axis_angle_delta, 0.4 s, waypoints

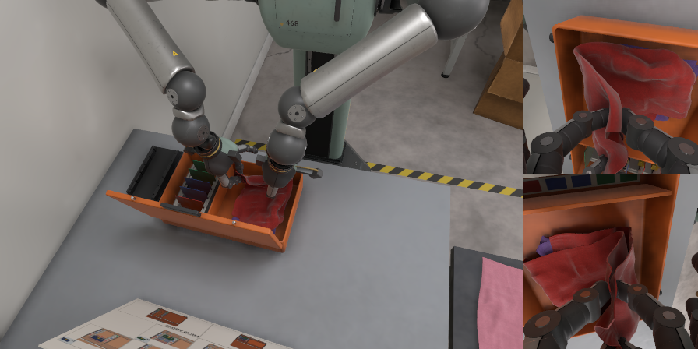R 517 -108 133, -19 23 -95, -98 0 19, 0, tips 0 -8 145, 23 77 145, 0 6 148, -23 78 145. L 514 -11 137, -20 -22 -95, 98 0 -21, 0, tips 0 12 143, 23 -78 145, 0 -4 144, -23 -87 141. Base. Camera 967 165 896, -51 -23 -83, -29 95 -9

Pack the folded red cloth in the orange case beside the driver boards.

right position: 3.1 0.0 -2.7; rotation: -0.22 -0.98 0.01 6.3; thumb: 0.0 2.2 -1.2; index: 0.0 0.0 0.0; middle: 0.0 -3.5 -2.3; ring: 0.0 0.1 0.0
left position: 3.1 0.0 -2.8; rotation: 0.15 -0.99 -0.01 6.5; thumb: 0.0 -1.6 -0.8; index: 0.0 0.0 0.0; middle: 0.0 2.3 -1.4; ring: 0.0 -0.2 -0.1
base: 0.0 0.0 0.0
